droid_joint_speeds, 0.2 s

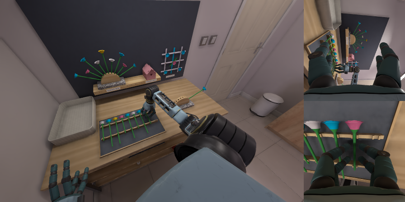R joints 13 34 4 88 42 -99 112, 464 -396 48, 7 16 -99, -40 -90 -17, 18, tips 18 -17 131, 19 17 131, -19 17 131, -19 -17 131. L joints -31 31 -29 132 -98 -14 -70, 397 70 197, 89 -46 6, -2 8 100, 112, tips 19 66 131, 19 -66 131, -19 -66 131, -19 66 131. Torso joints 747. Base. Head -47 43. Camera 108 -62 652, 50 -53 -69, -73 -68 0

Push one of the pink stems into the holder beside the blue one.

[-0.01, -0.01, 0.00, -0.02, -0.01, 0.03, -0.01, 0.92, 0.000, 0.014, 0.000, 0.000, -0.013, 0.000, 0.000, -0.013, 0.000, 0.000, 0.013, 0.000, 0.00, 0.00, 0.00, 0.00, 0.00, 0.00, 0.00, 0.00, 0.000, 0.000, 0.000, 0.000, 0.000, 0.000, 0.000, 0.000, 0.000, 0.000, 0.000, 0.000, 0.000, 0.000, 0.000, 0.00, 0.00, 0.00]
